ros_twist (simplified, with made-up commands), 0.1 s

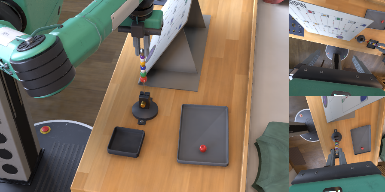R 456 -163 1086, 1 1 -100, 100 -4 1, 13. L 420 81 1219, 0 0 -100, 0 -100 0, 110. Camera 652 -1160 1901, -14 70 -70, 99 16 -3

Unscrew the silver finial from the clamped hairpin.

right_twist: {linear: {x: 0.000, y: -0.001, z: 0.000}, angular: {x: 0.01, y: -0.02, z: 2.09}}
right_gripper: {position: 0.000}
left_twist: {linear: {x: 0.000, y: 0.000, z: 0.000}, angular: {x: 0.00, y: 0.00, z: 0.00}}
left_gripper: {position: 0.110}
